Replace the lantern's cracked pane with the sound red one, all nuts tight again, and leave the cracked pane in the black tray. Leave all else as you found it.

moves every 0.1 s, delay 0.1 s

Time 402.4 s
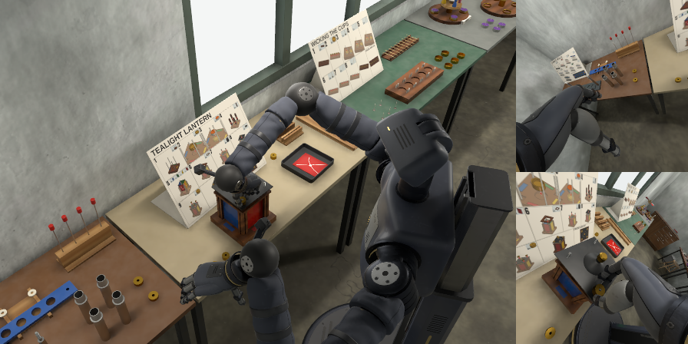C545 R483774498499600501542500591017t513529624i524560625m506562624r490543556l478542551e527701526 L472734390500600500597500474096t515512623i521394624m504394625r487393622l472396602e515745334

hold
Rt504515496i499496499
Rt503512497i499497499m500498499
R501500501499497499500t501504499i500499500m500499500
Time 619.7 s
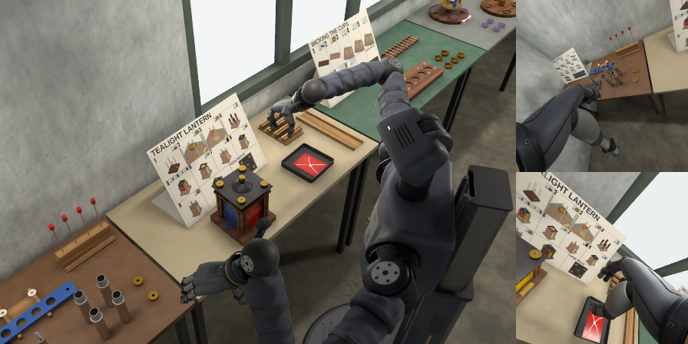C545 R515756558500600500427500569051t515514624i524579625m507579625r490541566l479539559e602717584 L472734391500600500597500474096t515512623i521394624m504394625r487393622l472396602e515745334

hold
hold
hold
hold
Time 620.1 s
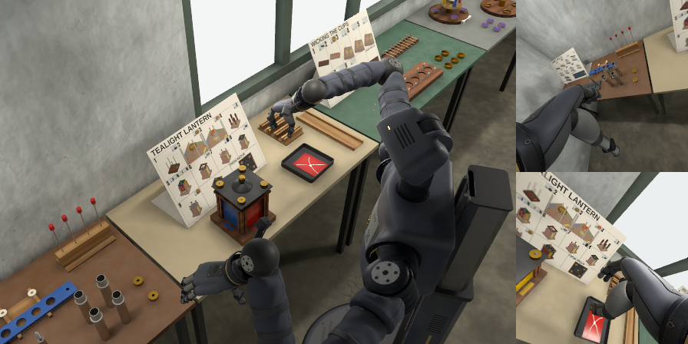C545 R515756558500600500427500569051t515514624i524579625m507579625r490541566l479539559e602717584 L472734391500600500597500474096t515512623i521394624m504394625r487393622l472396602e515745334

done
